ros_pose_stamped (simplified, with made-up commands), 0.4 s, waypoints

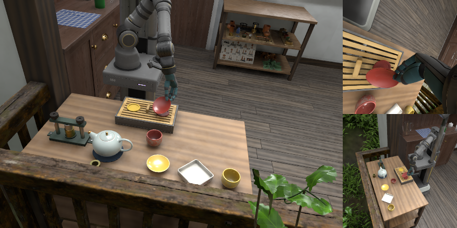R 345 278 114, 69 -4 -72, -57 57 -59, 0, tips 13 33 104, 18 44 105, 3 44 105. Base. Camera 1300 396 768, -79 -8 -61, -17 98 9
pose: {position: {x: 0.3455, y: 0.2775, z: 0.1142}, orientation: {x: -0.424, y: 0.824, z: -0.192, w: 0.323}}
gripper: {position: 0.0000}
thumb: {thumb_x: 0.0131, thumb_y: 0.0329, thumb_z: 0.1043}
index: {index_x: 0.0177, index_y: 0.0436, index_z: 0.1047}
middle: {middle_x: 0.0033, middle_y: 0.0441, middle_z: 0.1046}
base: {forward: 0.0000, left: 0.0000, turn_left: 0.000}

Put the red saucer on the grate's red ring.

pose: {position: {x: 0.3462, y: 0.2765, z: 0.1078}, orientation: {x: -0.426, y: 0.823, z: -0.191, w: 0.324}}
gripper: {position: 0.0001}
thumb: {thumb_x: 0.0132, thumb_y: 0.0391, thumb_z: 0.1021}
index: {index_x: 0.0173, index_y: 0.0393, index_z: 0.1030}
middle: {middle_x: 0.0036, middle_y: 0.0422, middle_z: 0.1039}
base: {forward: -0.0001, left: 0.0000, turn_left: 0.000}
